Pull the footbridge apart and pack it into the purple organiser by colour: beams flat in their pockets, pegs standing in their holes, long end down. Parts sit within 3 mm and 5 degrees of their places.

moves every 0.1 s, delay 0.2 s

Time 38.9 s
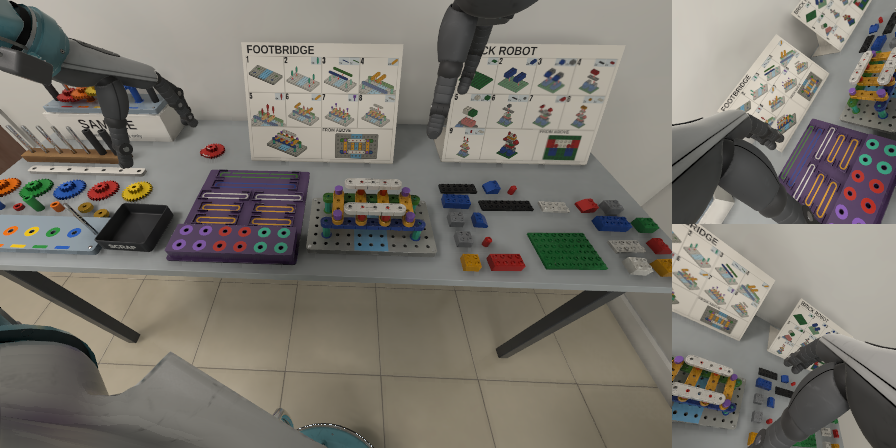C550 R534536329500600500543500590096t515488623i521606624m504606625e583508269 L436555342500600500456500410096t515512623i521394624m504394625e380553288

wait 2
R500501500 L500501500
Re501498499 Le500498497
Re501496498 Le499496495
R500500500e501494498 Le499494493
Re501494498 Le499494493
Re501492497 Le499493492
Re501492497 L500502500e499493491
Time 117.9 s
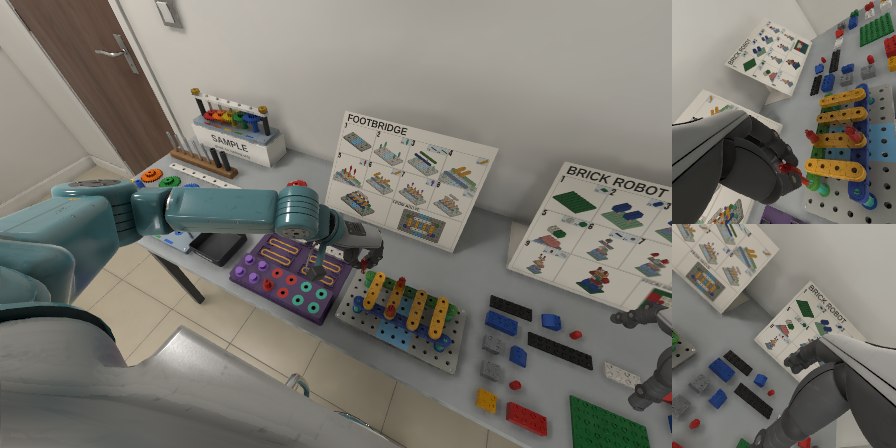C550 R605601277500600500544500590096t515488623i521606624m504606625e630538192 L507625332507600503405508468006t516463624i523442625m505442625e412569317

L440508513
L440509514t502473487i498515493
L441511514
L445515512
L451520511
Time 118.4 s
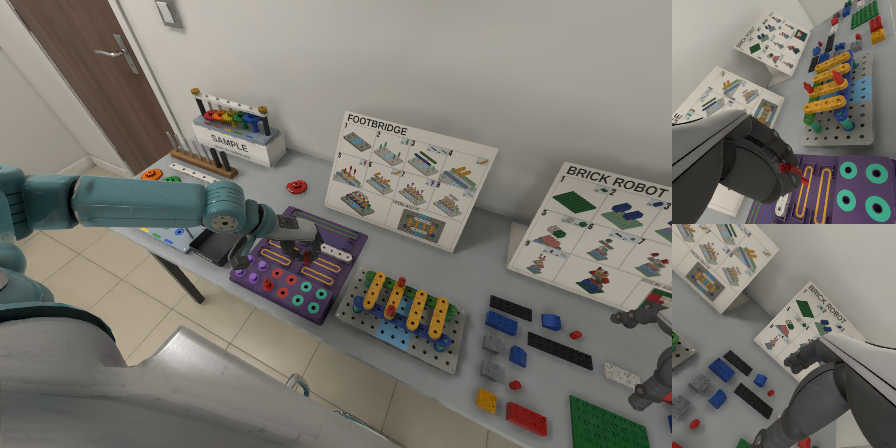C550 R605601277500600500544500590096t515488623i521606624m504606625e630538192 L478629338508600502405508468005t515463623i524442625m505442625e392553306

L465522509i496513495
L482521505
L494516501
L498508500
hold
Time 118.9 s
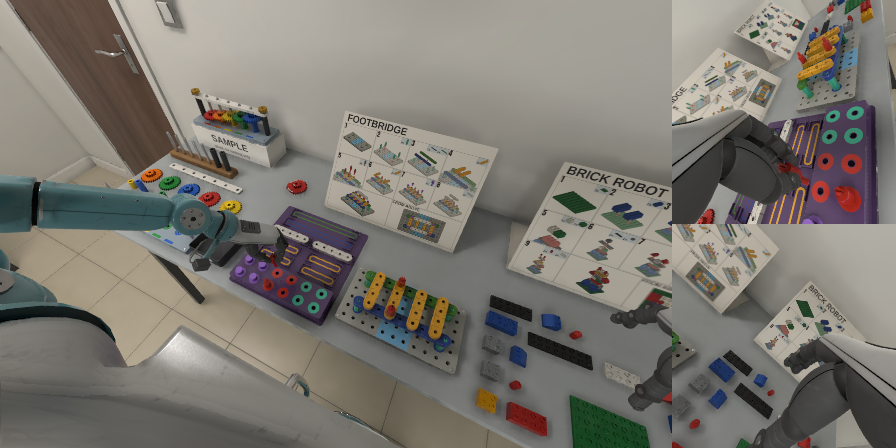C550 R605601277500600500544500590096t515488623i521606624m504606625e630538192 L463640342507600503406508468006t515462623i523442625m505442625e388551303

hold
hold
L501501500
L501504500t501474488i498515494
L500506500
L499506499
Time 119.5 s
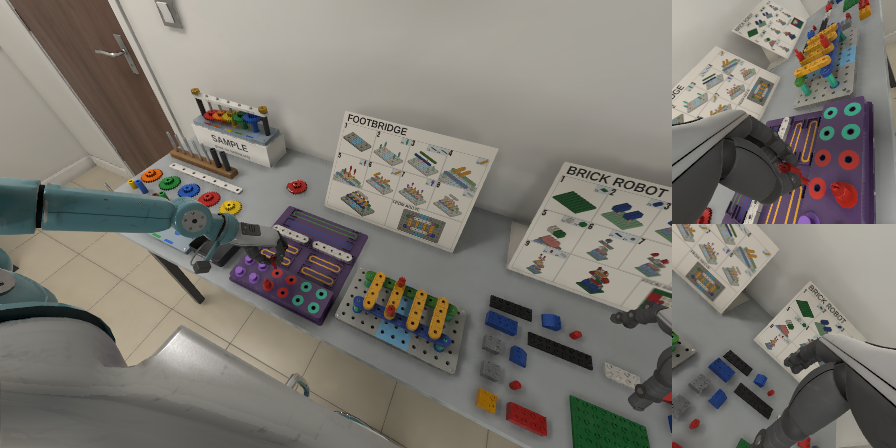C550 R605601277500600500544500590096t515488623i521606624m504606625e630538192 L463641342507600502405508468005t515462623i524442625m505442625e389551303

L499506500
L500506500
L500506500
L500506500
L500505500
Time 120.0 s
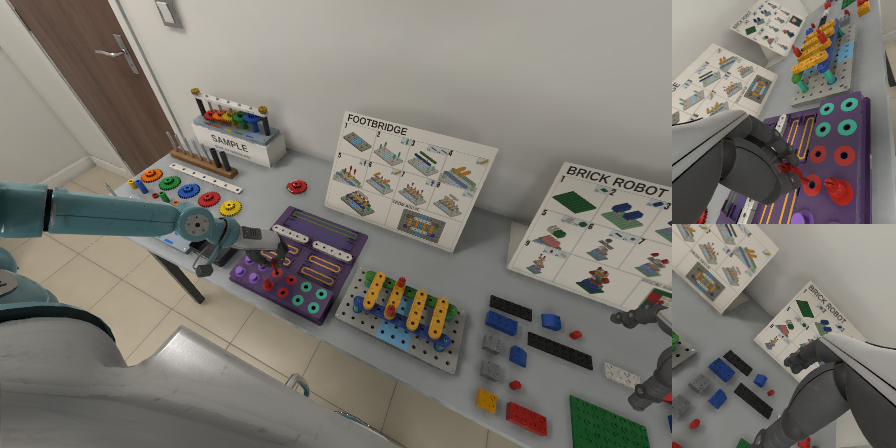C550 R605601277500600500544500590096t515488623i521606624m504606625e630538192 L463644342507600502405508468005t515462623i525443625m505442625e390553304

L500505500
L500506500
L500506500
L500506500
L500506500
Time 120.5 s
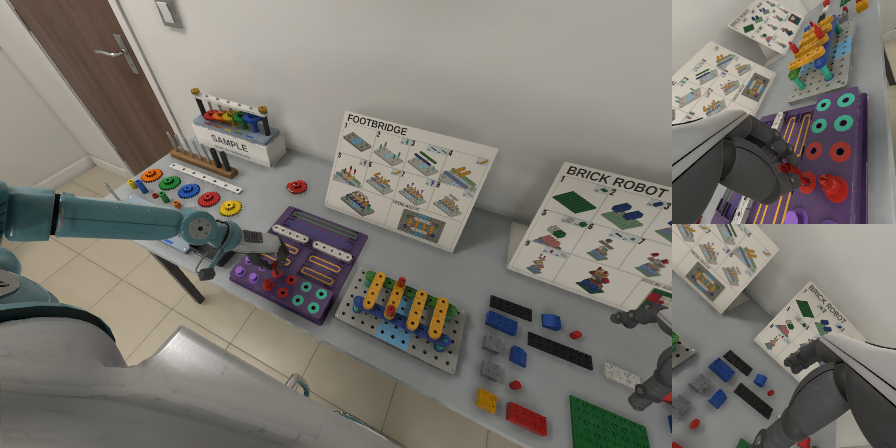C550 R605601277500600500544500590096t515488623i521606624m504606625e630538192 L463647342507600502405508468005t515462623i525443625m505442625e391555304

L500506500
L499506500
L499506500
L500506500
L500504500
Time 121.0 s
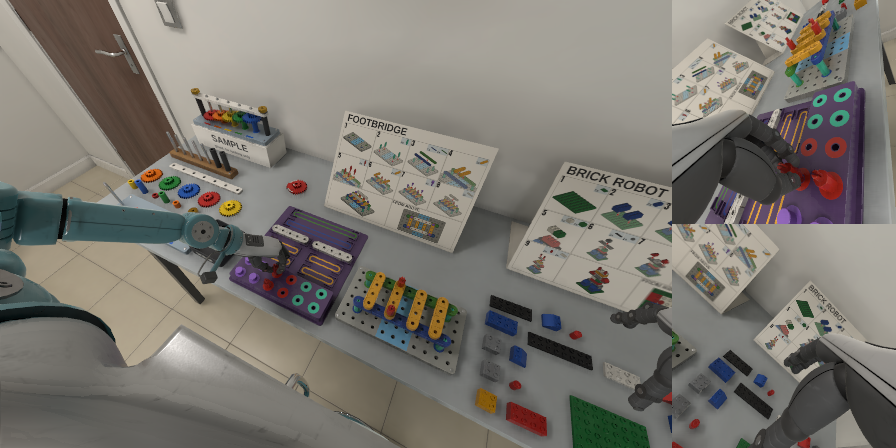C550 R605601277500600500544500590096t515488623i521606624m504606625e630538192 L462650342507600502405508468005t515462623i525443625m505442625e391557304

hold
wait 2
L500501500t501486495i498507497m500508497
Lt501500500i500501500m500501500
L500501500t500501500i500499500m500499500
Lt500501500i500498500m500498500
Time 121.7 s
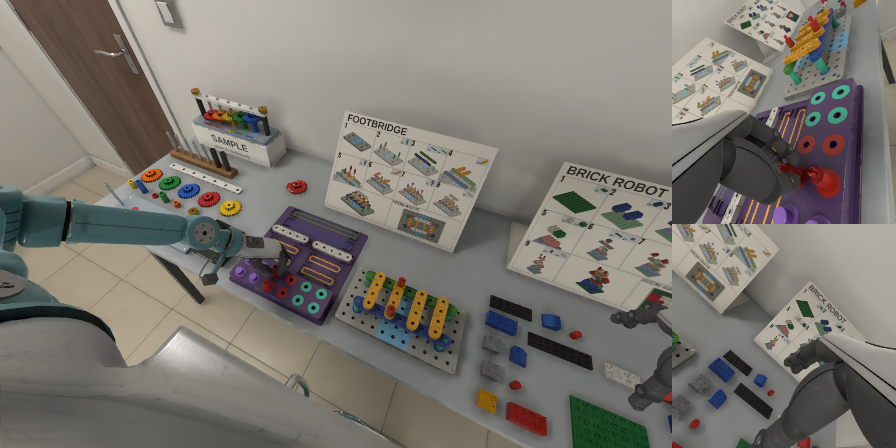C550 R605601277500600500544500590096t515488623i521606624m504606625e630538192 L462651342507600502405508468006t515463624i525443625m505441625e392558304

Lt500501500i500498500m500498500
L500498500t500502500i500497500m500497500
L500490500t500509500i500491500m500492500
L501481499t500508500i499492500m501492500
L508473496m501496500
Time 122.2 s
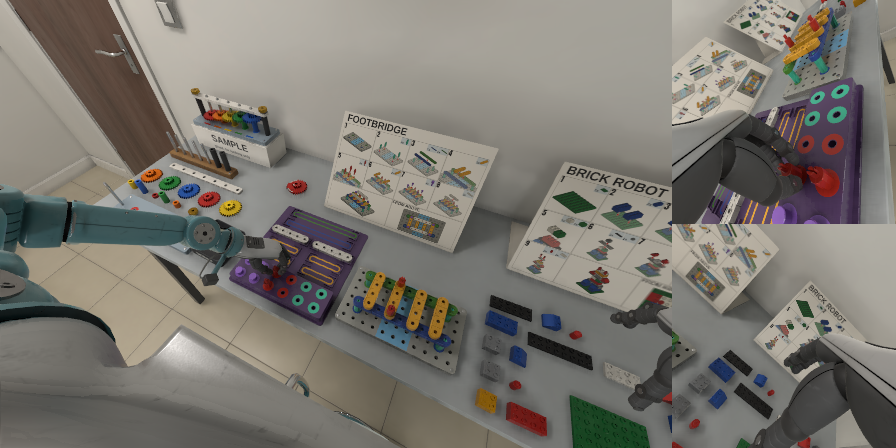C550 R605601277500600500544500590096t515488623i521606624m504606625e630538192 L462650342507600503405508468015t515468624i525438625m505436625e391557304

L516470492
L529475486
L541481482e508505508
L550486478e515517511
L556488477
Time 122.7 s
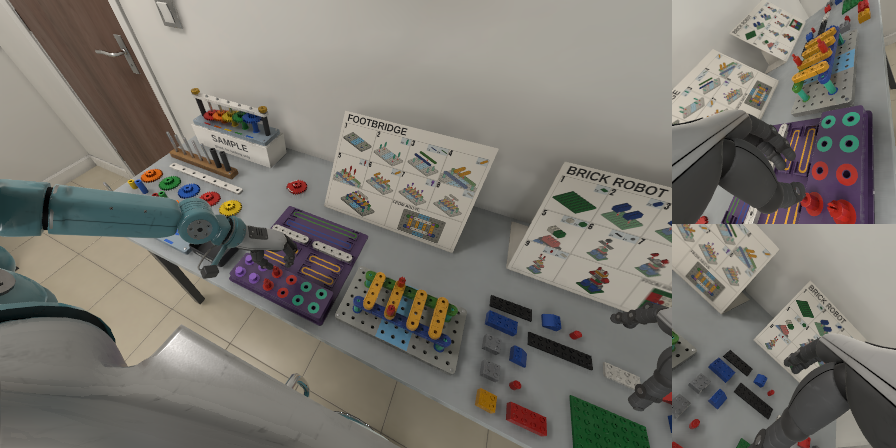C550 R605601277500600500544500590096t515488623i521606624m504606625e630538192 L471638337507600503405507469026t515474624i524432625m506432625e391554305

L559490474
L560489474
L560490473
L560491473
L558495474
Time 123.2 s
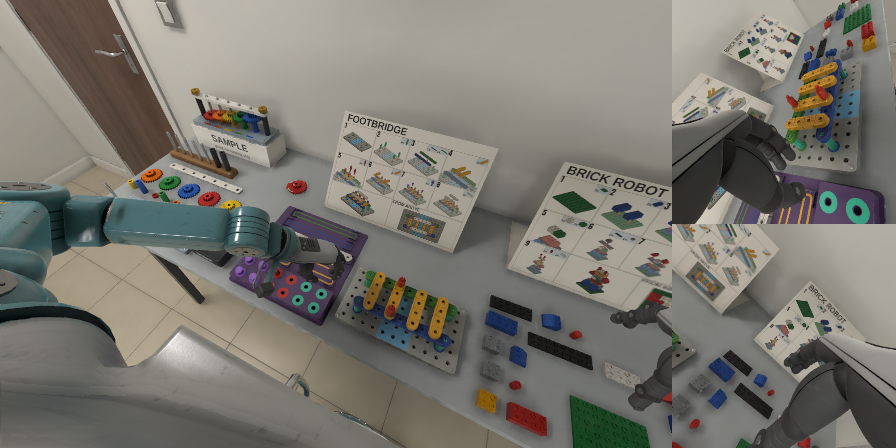C550 R605601277500600500544500590096t515488623i521606624m504606625e630538192 L501632324507600502405507468026t515474624i524432625m506432625e407571312

L556499475e555529505
L546508479
L530518486
L514523493
L505523497
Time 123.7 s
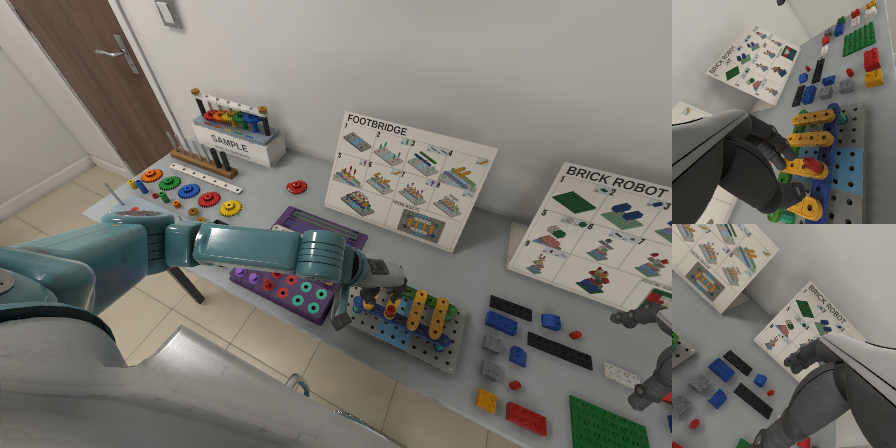C550 R605601277500600500544500590096t515488623i521606624m504606625e630538192 L530634311507600502405507468026t515474624i524432625m506432625e431586313

L500516500
L500507500
hold
L500500500
Li499499500m500501500
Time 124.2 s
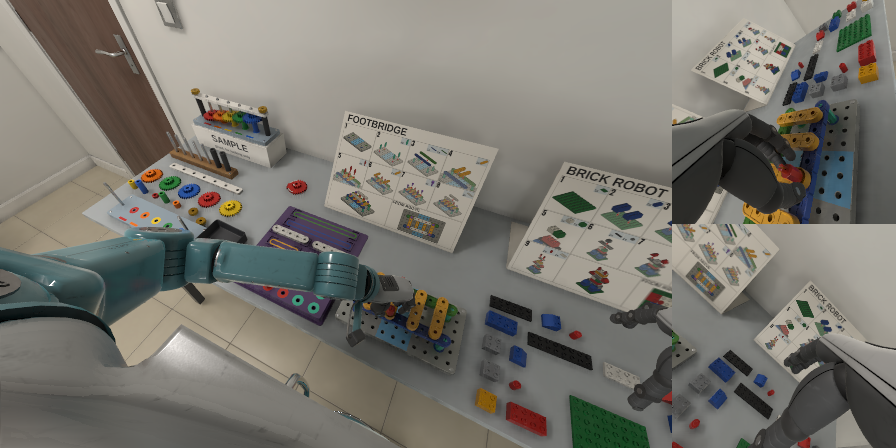C550 R605601277500600500544500590096t515488623i521606624m504606625e630538192 L531640311507600502405507468026t515474624i524432625m506432625e433589311

Lt500496500i499504500m500505500
L499500500
Lm500505500
Lt500497501i500504501m500505500
Lt500497501m500505500
Lt500496500i500504500m500503500
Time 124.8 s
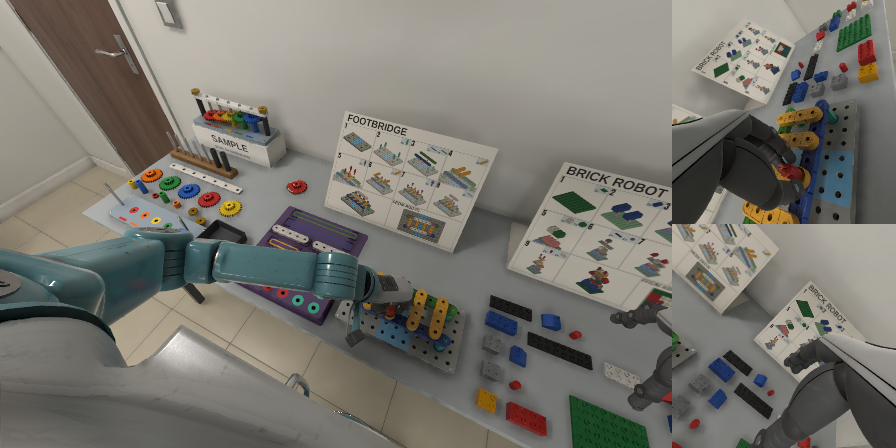C550 R605601277500600500544500590096t515488623i521606624m504606625e630538192 L531641311507600502405508468017t515470624i523436625m506438626e432588311

Lt500494499i500507499m500500499
Lt500498499i500502499m500502499
Lt501491497i499505498m500506497
Lt502482494i498508497m500511496
Lt502479492i498511496m499512495
Lt502479492m499512495
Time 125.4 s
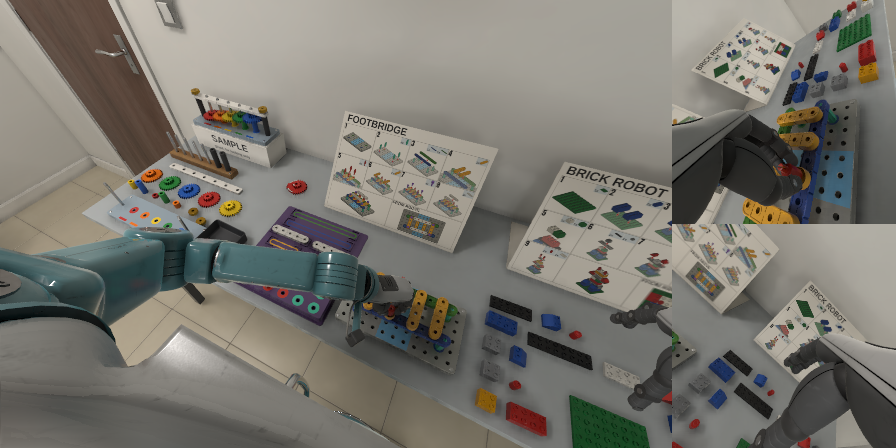C550 R605601277500600500544500590096t515488623i521606624m504606625e630538192 L531641311507600502405508468007t515463624i523441625m506441625e432588310

L500499500i498511496
L500497500t503479491m500512494
L500491500t503478491
L500484500t503477490i498512496m499513494
L499476500t503474488i498514494m499515492
L497476500
L486477504t503473487i497514494m499515492
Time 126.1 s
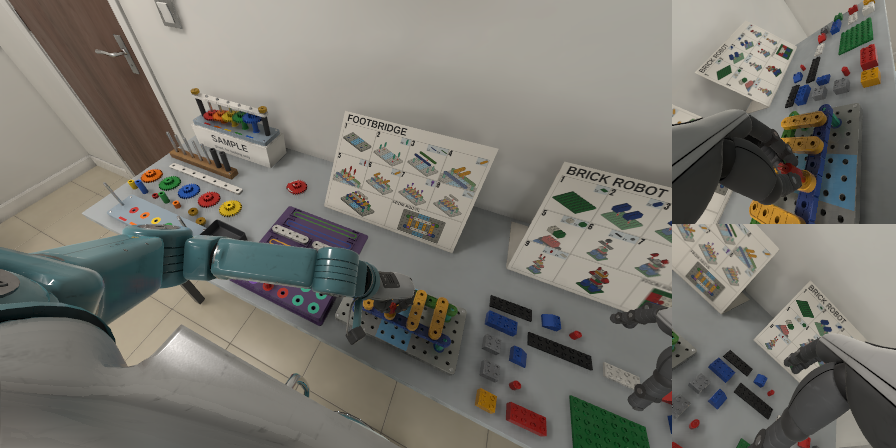C550 R605601277500600500544500590096t515488623i521606624m504606625e630538192 L531635311507600502405508468006t516463623i524442625m506441625e432587312

L470481509
L453489513e453473502
L441497516i498515494
L436503518
L435506517
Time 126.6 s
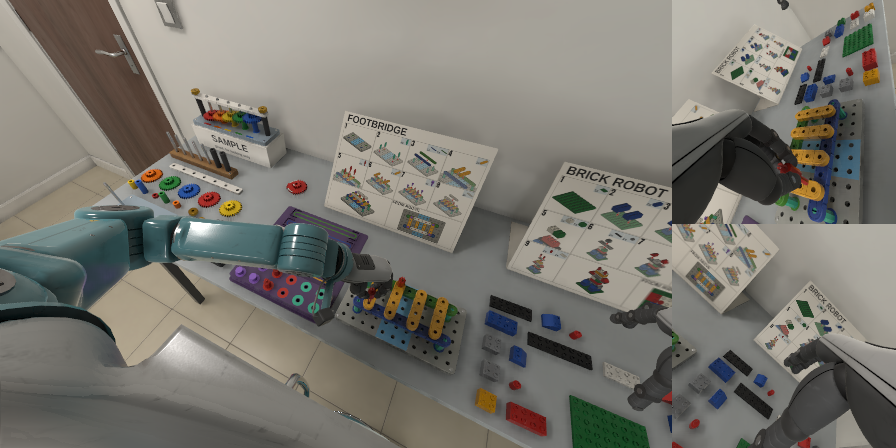C550 R605601277500600500544500590096t515488623i521606624m504606625e630538192 L509627317507600503405508468005t516462623i523441625m504442625e414576313

L436507517t502477490i497514495m501512494
L436508518t501483493i498511496m501510496
L439513517
L445519516t500482493
L461523511
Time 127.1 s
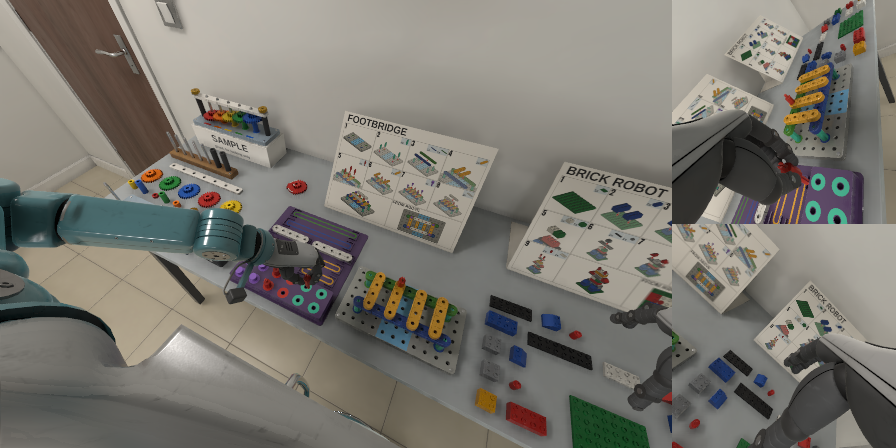C550 R605601277500600500544500590096t515488623i521606624m504606625e630538192 L479631325507600503405508468006t516462623i524441625m505442625e389554303

L480523506
L493517502t501479491i497511495m500511494
Lt501478490i497512495m500512494
Lt501477490
L500500500
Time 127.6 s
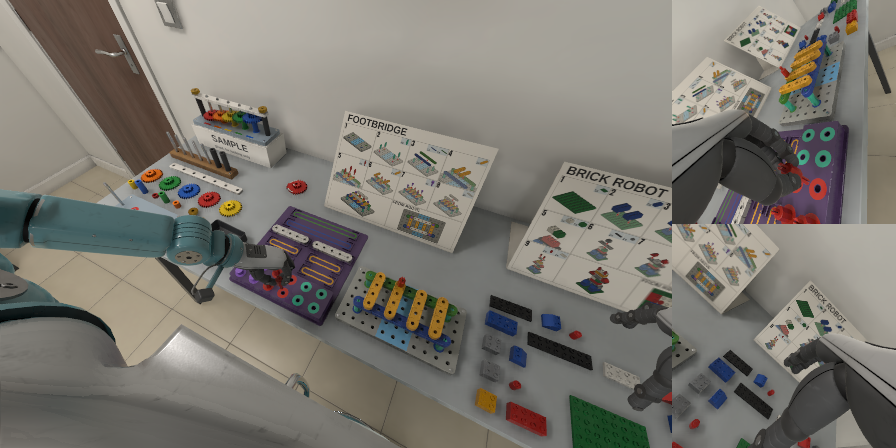C550 R605601277500600500544500590096t515488623i521606624m504606625e630538192 L468640328507600502405508468006t515463623i524442625m505442625e387551301

Lt501476490i497513495
L500502500t502476489m500513493
L500504500t502475489
L500505500
L500506500t502474488i497514494
L500506500t502473488i497515494m500514493
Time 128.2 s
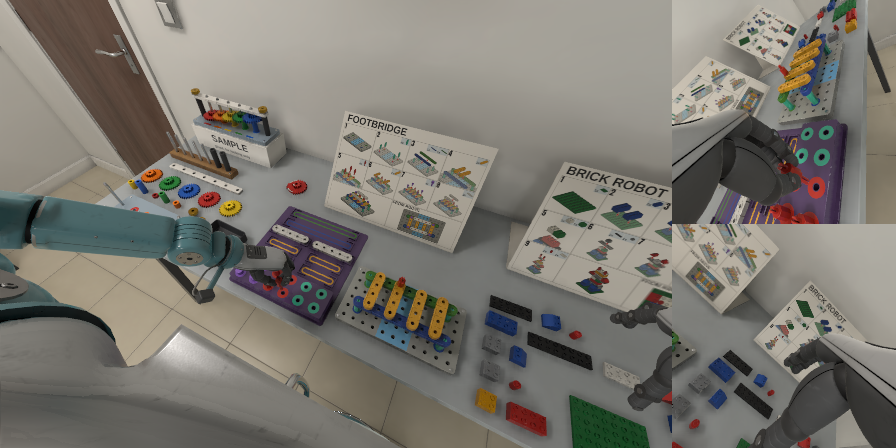C550 R605601277500600500544500590096t515488623i521606624m504606625e630538192 L468641328507600502405508468006t515463623i524442625m505442625e388552301

L499506500
L499506500
L500506500
L500505500
L500505500
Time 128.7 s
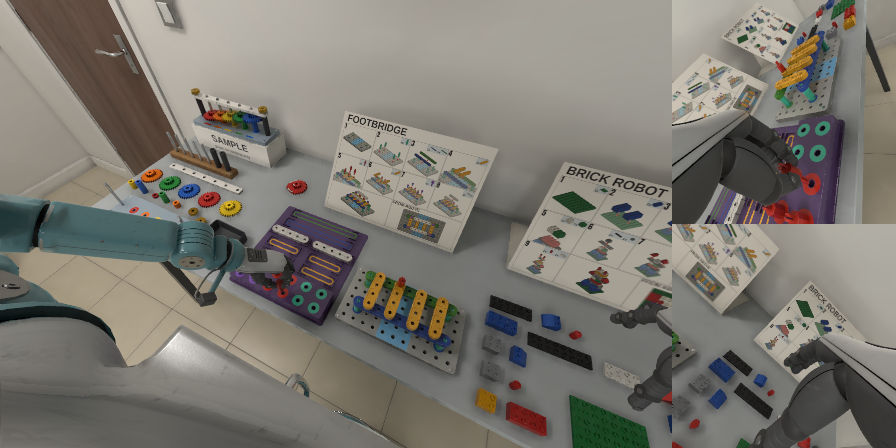C550 R605601277500600500544500590096t515488623i521606624m504606625e630538192 L468645328507600502405508468006t515463623i523442625m505442625e388554302

L500506500
L500506500
L500506500
L500506500
L500506500
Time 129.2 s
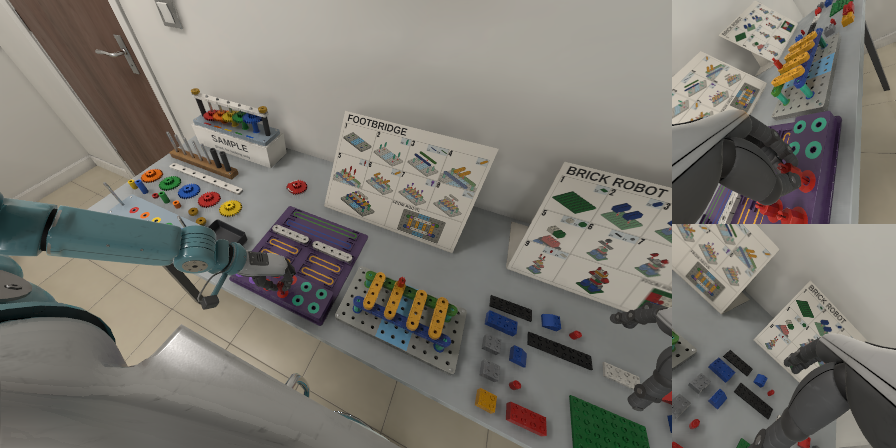C550 R605601277500600500544500590096t515488623i521606624m504606625e630538192 L468648328507600502405508468006t515463623i523442625m505442625e389556302

L500506500
L500506499
L500506499
L500504500
hold
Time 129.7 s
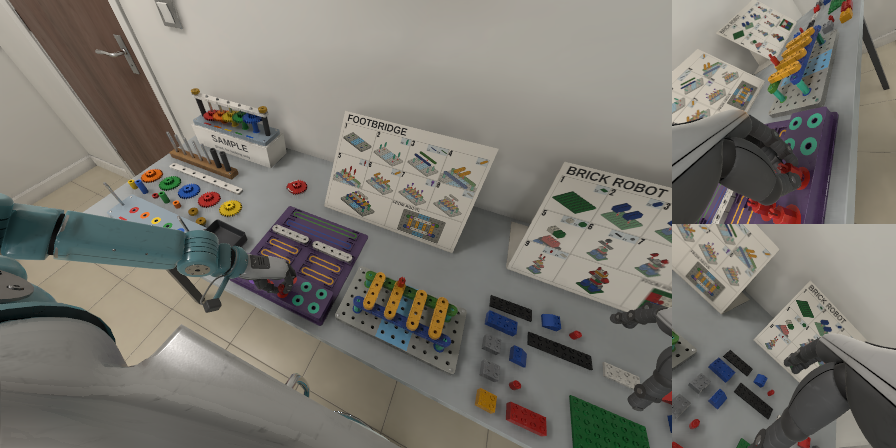C550 R605601277500600500544500590096t515488623i521606624m504606625e630538192 L468651328507600502405508468006t515463623i523442625m505442625e390558302

hold
Lt501475489
L500500500t500487496i499507498m500507497
L500501500t500501500i500499500m500500501
Lm500499500
Lt500501500i500498500m500498500
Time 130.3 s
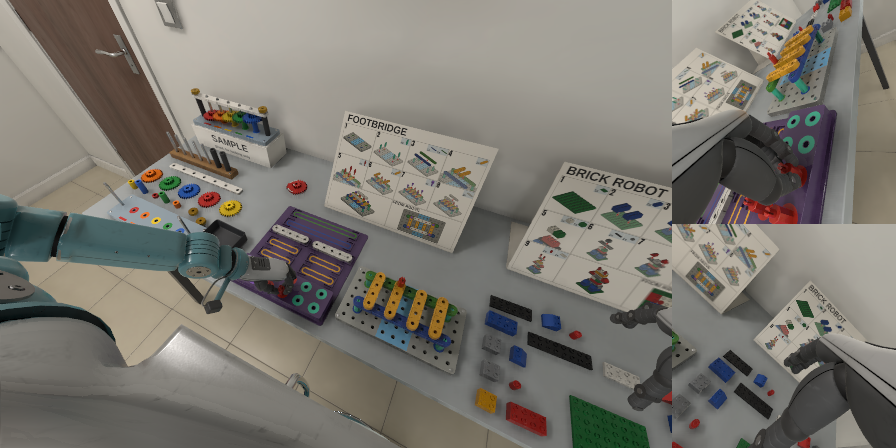C550 R605601277500600500544500590096t515488623i521606624m504606625e630538192 L468652328507600502405508468007t515464624i524441625m505442626e390559302

Lt500501500i500498500m500498499
L500498500t500503500i500497500m500497500
L500490500t500509500i500492500m500491500
L501482500i500492500m501492500
L507475500i500496500m501495500
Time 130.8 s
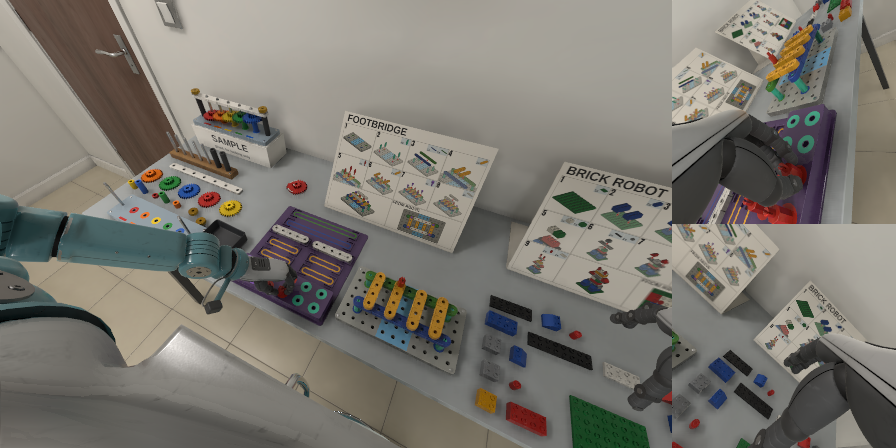C550 R605601277500600500544500590096t515488623i521606624m504606625e630538192 L468650328507600502405508468016t515468624i524436625m505437626e390558302

L517471500m501499500
L534473500
L550478500e519519515
L559483500e530529520
L562487500e538533521
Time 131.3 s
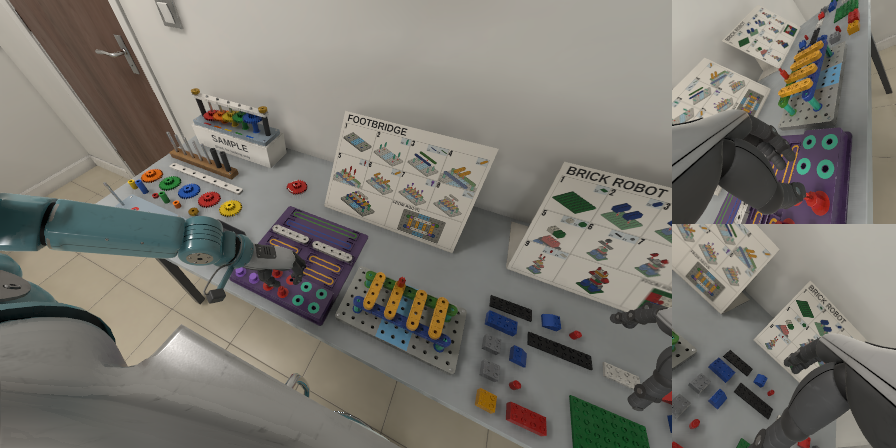C550 R605601277500600500544500590096t515488623i521606624m504606625e631538192 L478638328507600502405507468027t515474624i524432625m506432625e392559305

L564490499e544534521
L564490499
L563491500
L563492500
L561496499
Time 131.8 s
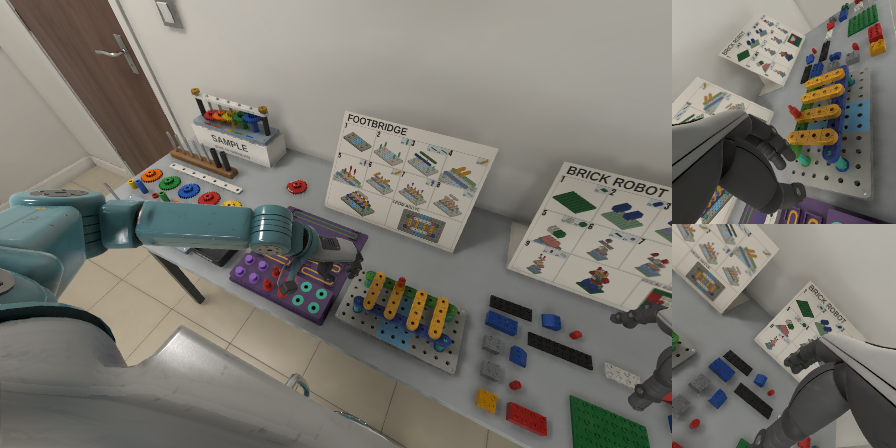C550 R605601277500600500544500590096t515488623i521606624m504606625e630538192 L515631328507600502405507468027t515474624i524432625m506432625e416575315

L556502499
L540513500
L523521500
L509523500
L502520499
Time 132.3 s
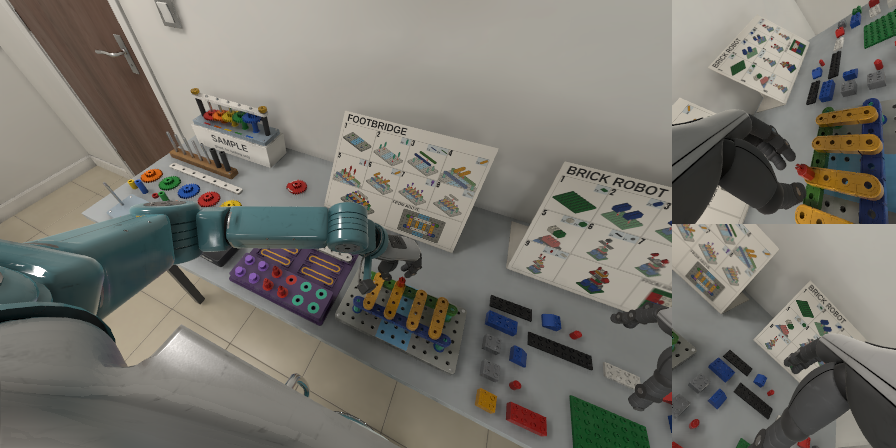C550 R605601277500600500544500590096t515488623i521606624m504606625e630538192 L539635328507600502405507468027t515474624i524432625m506432625e440583317

L499512500
L500504500
hold
hold
Lt500498500i500502500m500503500
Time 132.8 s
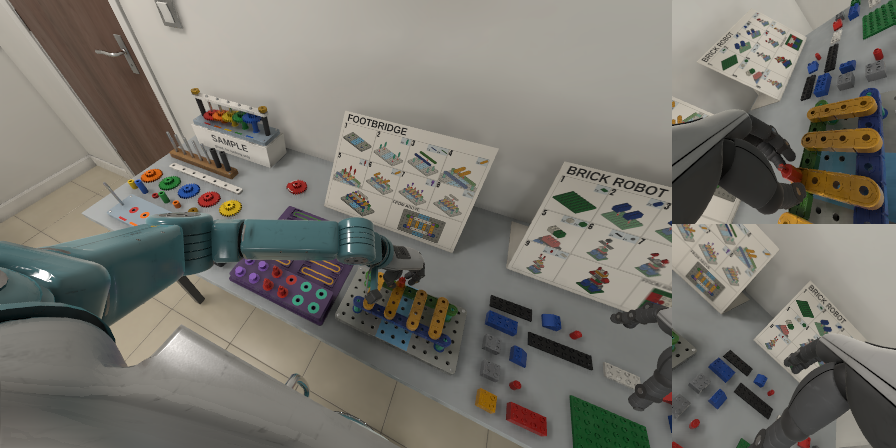C550 R605601277500600500544500590096t515488623i521606624m504606625e630538192 L540640327507600502405508468027t515474624i524432625m506432625e441585315

Lt500496500i500504500m500505500
Li500504500m500505500
Lt500497500i500505500m500505500
Lt500497501i500505500m500505500
Li500505500m500505500
Lt500496500i500505500m500501499
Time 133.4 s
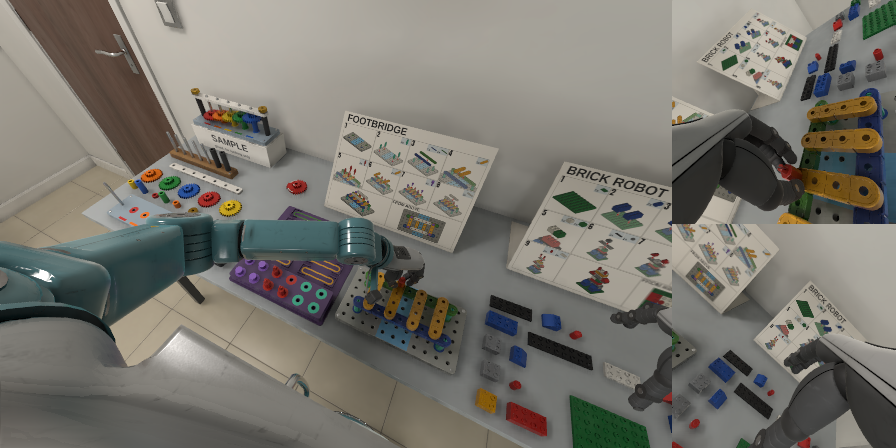C550 R605601277500600500544500590096t515488623i521606624m504606625e630538192 L540640327507600502405508468016t515470624i524438625m506439626e441585315

Lt500494500i500505500m500500499
Lt500494500
Lt500495499i499503499m500503499
Lt502484494i498508497m500509497
Lt503474488i497514494m499514494
Lt503473487i497515494m499514493
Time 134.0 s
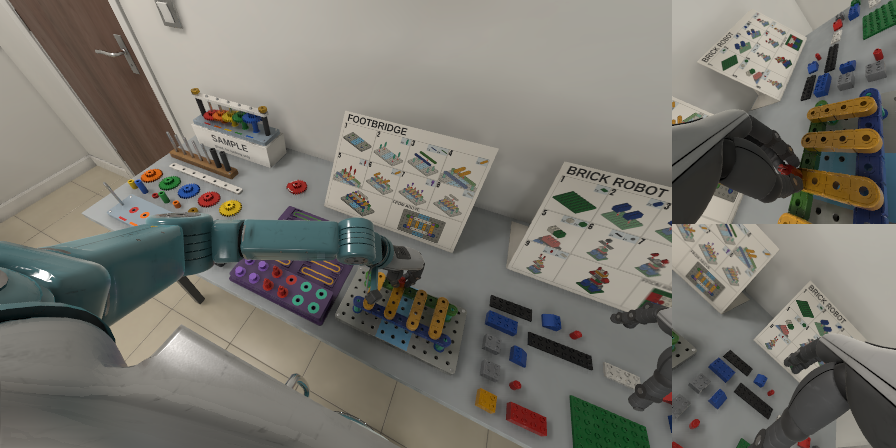C550 R605601277500600500544500590096t515488623i521606624m504606625e630538192 L540640327507600502405508468008t515465625i524443626m506440625e441585315

L500498500t502479491i497512495m500512495
L500495500t502480492
L500490500t503478491i497513495m500512495
L500483500t503475489i497515494m499514493
L499479500t503477491i498513495m499513494e498490508
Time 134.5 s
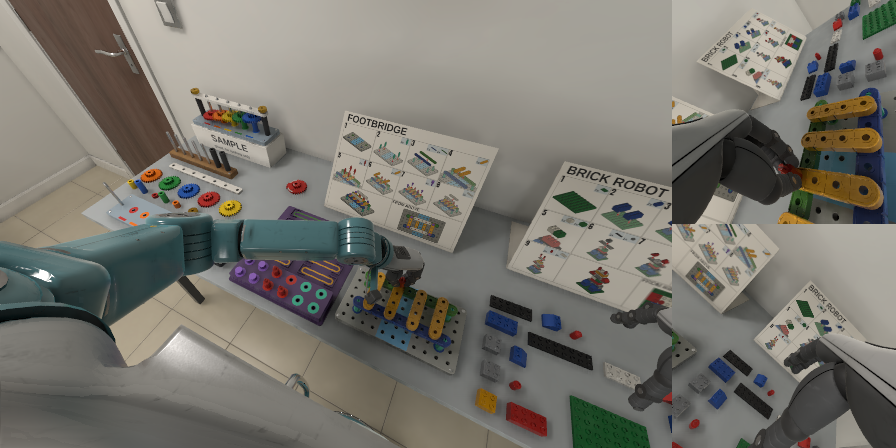C550 R605601277500600500544500590096t515488623i521606624m504606625e630538192 L540638327507600502405508468006t515464624i524443625m506441625e441585316

L497479501t502481493i498511496m499511495
L487480502
L474481503t502482493i497510496m500510495
L457488506m500509496
L446495508t502483493i498509496
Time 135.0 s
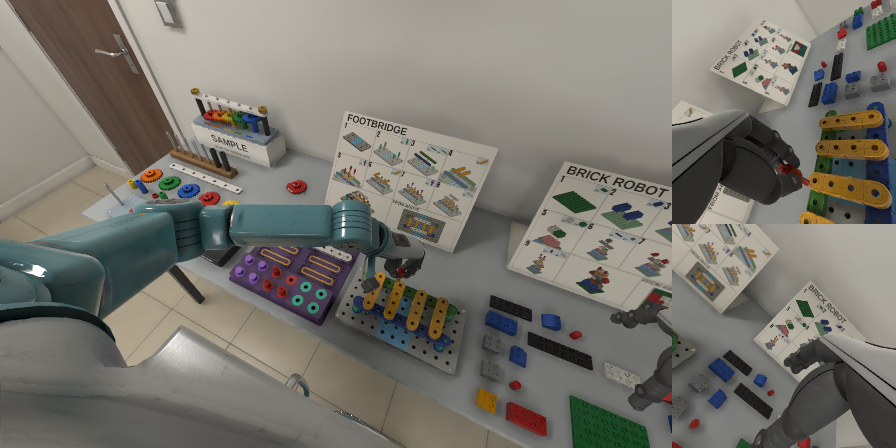C550 R605601277500600500544500590096t515488623i521606624m504606625e630538192 L532627328507600503405508468006t515464624i524444625m506442625e435580319

L440502508t502480492i497510496m499510495
L440504508t503477491i497512496m499511495
L440506509t503472487i496514494m499514493
L440506509t503474489i497514494m500513494
L440508508t502480492i498511495m500510495
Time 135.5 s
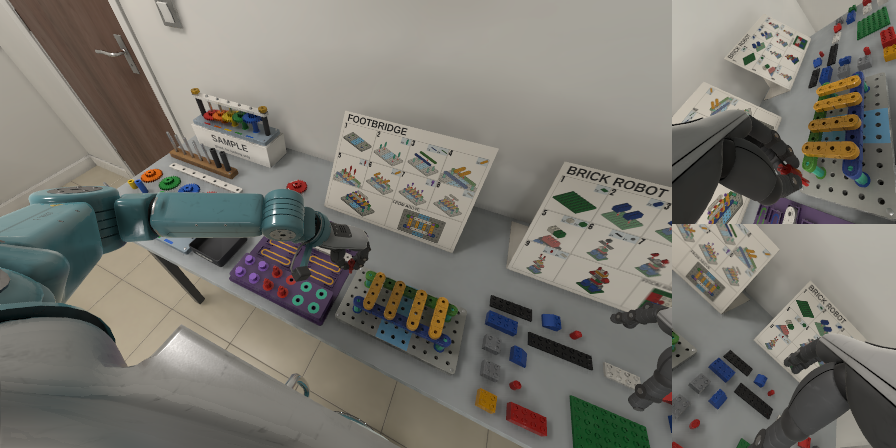C550 R605601277500600500544500590096t515488623i521606624m504606625e630538192 L501628333507600503405508468006t515464624i523444625m505442625e407568313

L442510508i498511496
L448516508t502480493i498510496m500510496
L458520506t502481493m500509496
L474522504
L489519502t502482493i497509496
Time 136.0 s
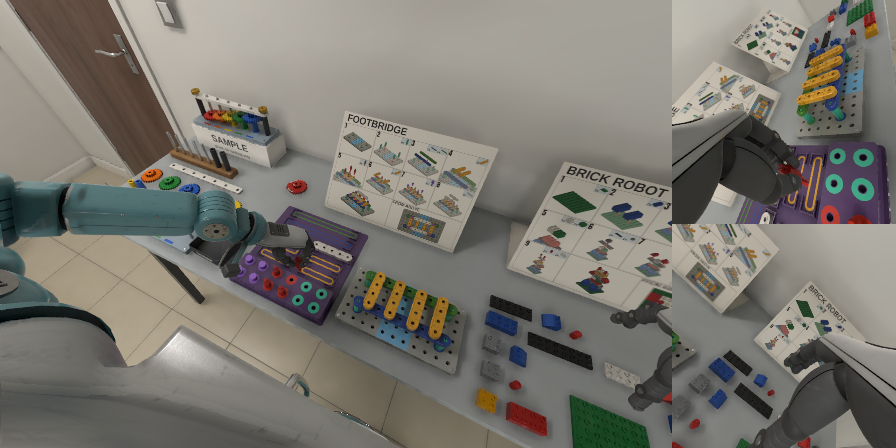C550 R605601277500600500544500590096t515488623i521606624m504606625e630538192 L476635336508600503405508468006t515464624i524444625m506442625e391554305

L497512500
Lt502482494
Lt502481493i498510496
L501500500
Lt502480492i498511496m500510495
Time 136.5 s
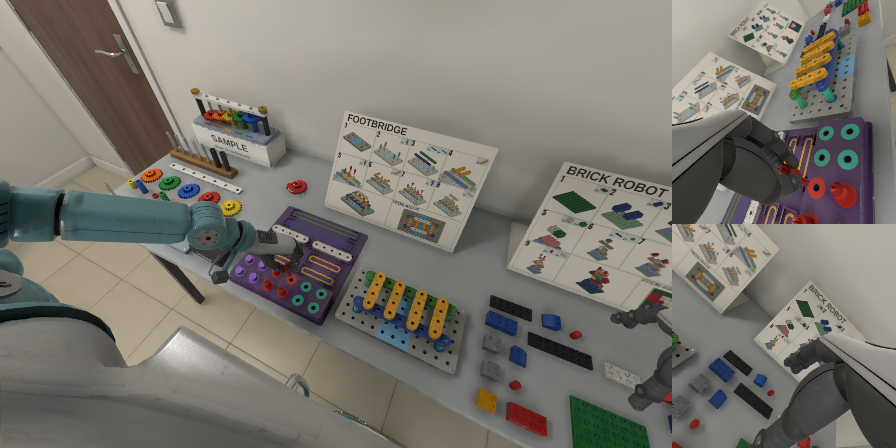C550 R605601277500600500544500590096t515488623i521606624m504606625e630538192 L472640337507600502405508468007t515464624i523444625m505442625e391555304

L500502500
L500504500
L500506500
L501506500
L500506500
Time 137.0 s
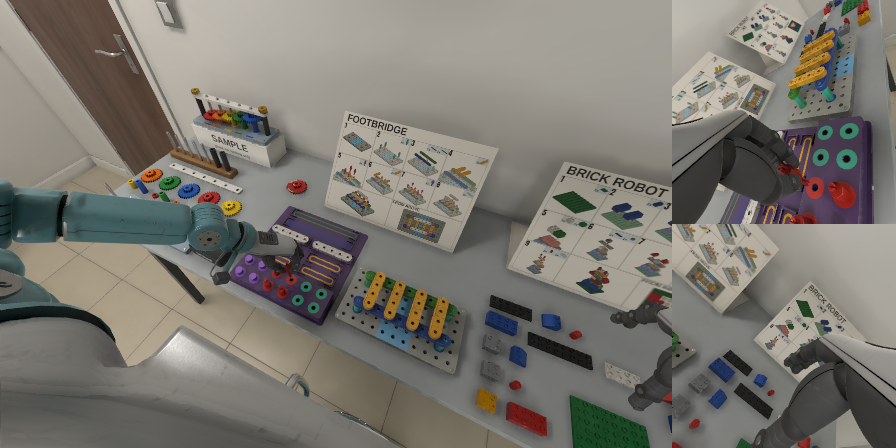C550 R605601277500600500544500590096t515488623i521606624m504606625e630538192 L473642337507600502405508468006t515464624i524444625m506442625e391556305

L500506500
L500506500
L500506500
L500506500
L500506500e503501503
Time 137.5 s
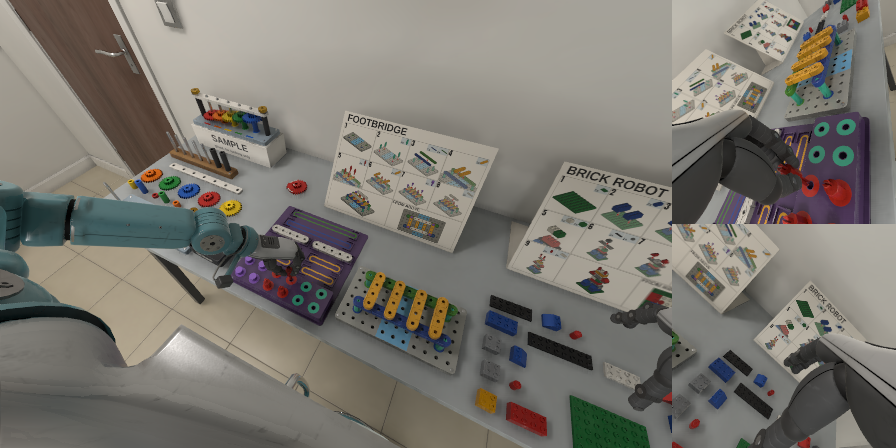C550 R605601277500600500544500590096t515488623i521606624m504606625e630538192 L473645337507600502405508468006t515464624i524444625m506442625e392558305

L500506500
L500505501
L500506500
L500506500
L500506499
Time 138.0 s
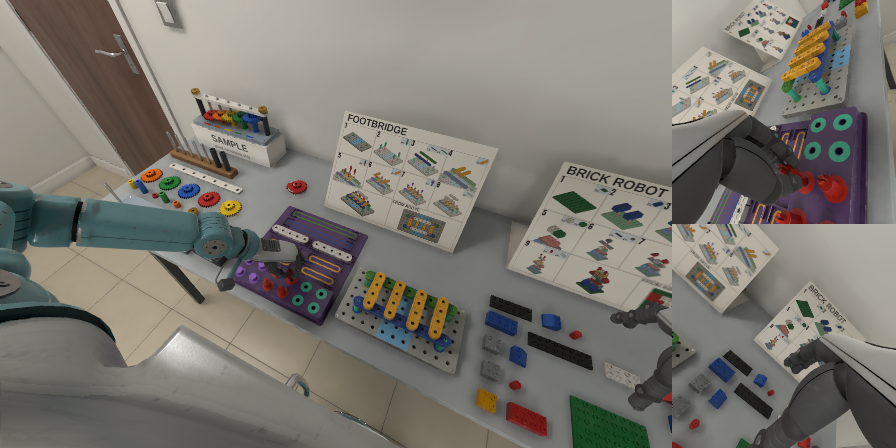C550 R605601277500600500544500590096t515488623i521606624m504606625e630538192 L473648337507600502405508468006t515464624i524444625m506442625e394559306

L500506500
L500506500
L500505500
hold
L500501500
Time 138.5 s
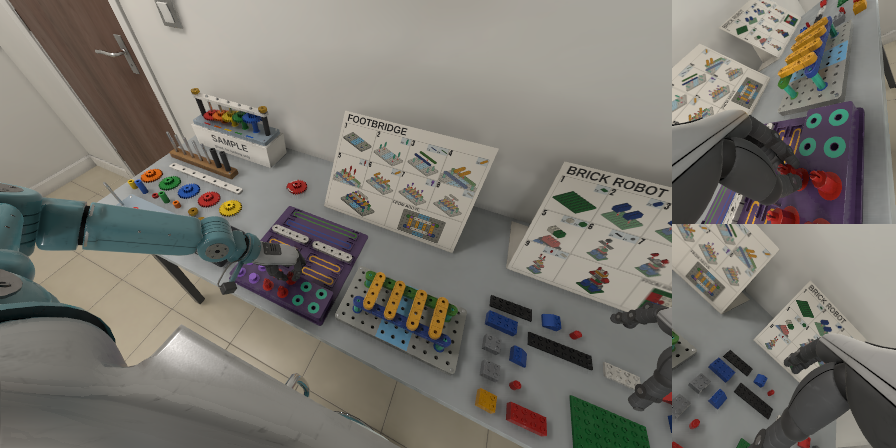C550 R605601277500600500544500590096t515488623i521606624m504606625e630538192 L473651337507600502405508468006t515464624i524444625m506442625e395561306

hold
hold
Lt501486496i498508498m500507497
L500501500t500496499i500502499m500502499
Lt500501500i500499500m500499500
Lt500501500i500498500
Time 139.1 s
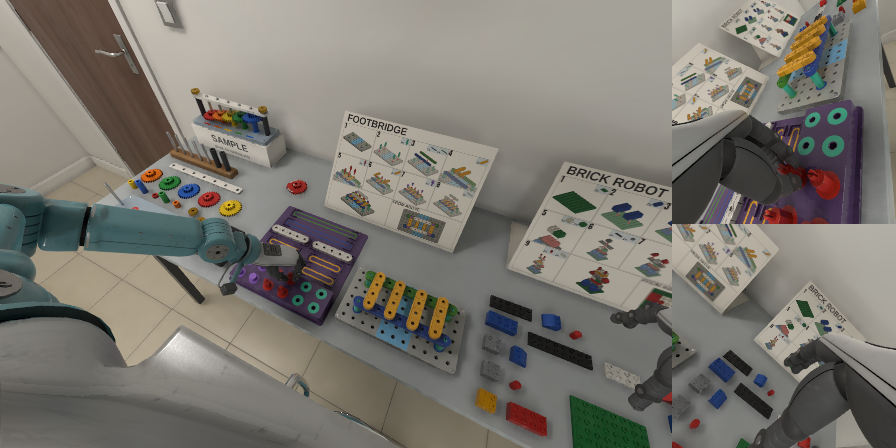C550 R605601277500600500544500590096t515488623i521606624m504606625e630538192 L473652337507600502405508468008t515465624i524443626m506441625e395561306

Lt500501500i500498500m500498500
L500498500t500502500i500498500m500498500
L500491500t500506500i500492500m500494500
L501483500t500510500i499488500m500489500
L506475498500501500500t500508500i500490500m500492500
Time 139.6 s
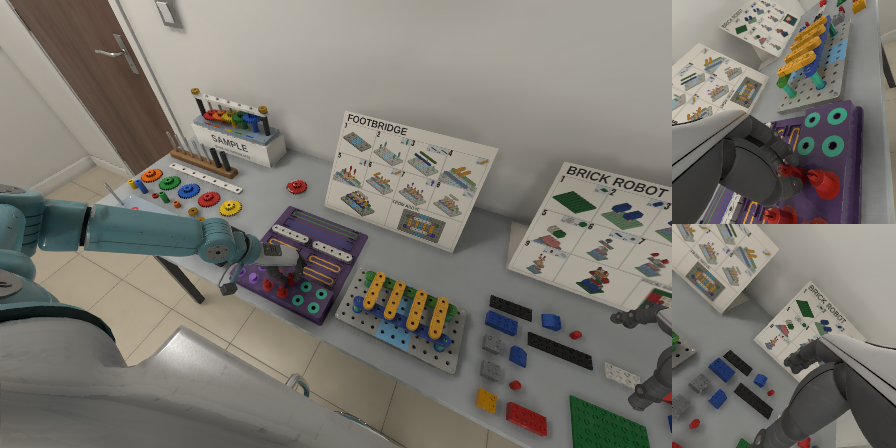C550 R605601277500600500544500590096t515488623i521606624m504606625e630538192 L473649337507600502405508468018t515470624i524437626m506436625e394561306

L514472495500503500500i500495500m501496500
L530474490500507500500
L545480486500510501500
L555486482500513501500
L558490481500515501500
